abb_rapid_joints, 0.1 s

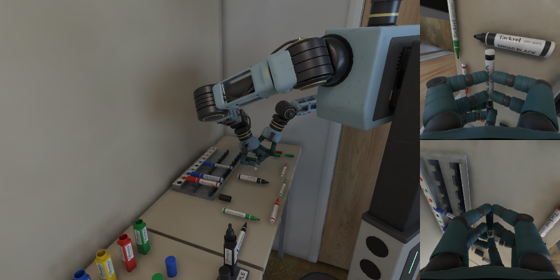R joints 49 24 -84 95 -137 58 33, 436 32 66, 24 35 -91, -70 -59 -41, 0, tips 20 -4 130, 19 9 131, -19 12 131, -19 -12 131. L joints 63 34 -99 85 -85 63 87, 387 86 49, -31 -28 -91, 69 59 -42, 2, tips 19 9 106, 19 -9 107, -19 -9 107, -19 9 107. Torso joints 811. Base. Camera -323 719 576, 80 -45 -40, -51 -86 -4
T_ROB_R: MoveAbsJ [48.5,24.0,-84.5,95.0,-136.8,57.8,33.0], vmax, fine, tool0;
T_ROB_R: g_MoveTo 0.0;
T_ROB_R: Set_thumb [20.4,-4.2,130.0];
T_ROB_R: Set_index [18.6,9.0,130.7];
T_ROB_R: Set_middle [-18.6,11.6,130.7];
T_ROB_R: Set_ring [-18.6,-12.1,130.6];
T_ROB_L: MoveAbsJ [63.2,33.9,-98.8,85.3,-84.9,63.3,87.2], vmax, fine, tool0;
T_ROB_L: g_MoveTo 2.1;
T_ROB_L: Set_thumb [18.5,9.0,106.2];
T_ROB_L: Set_index [18.6,-9.3,107.0];
T_ROB_L: Set_middle [-18.6,-9.1,107.0];
T_ROB_L: Set_ring [-18.6,9.1,106.8];
Set_torso [811.0];
Set_base [0.0,0.0,0.0];

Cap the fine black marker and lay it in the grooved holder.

T_ROB_R: MoveAbsJ [48.6,24.4,-84.4,95.0,-135.8,57.1,32.1], vmax, fine, tool0;
T_ROB_R: Set_thumb [18.8,3.0,126.4];
T_ROB_R: Set_index [18.6,-4.0,124.7];
T_ROB_R: Set_middle [-18.6,-0.6,125.2];
T_ROB_R: Set_ring [-18.6,0.0,125.1];
T_ROB_L: MoveAbsJ [63.4,34.6,-98.9,86.6,-85.2,63.2,87.3], vmax, fine, tool0;
T_ROB_L: g_MoveTo 0.0;
T_ROB_L: Set_thumb [18.5,-7.7,89.3];
T_ROB_L: Set_index [18.6,14.0,78.1];
T_ROB_L: Set_middle [-18.6,14.1,78.6];
T_ROB_L: Set_ring [-18.6,-14.1,78.6];
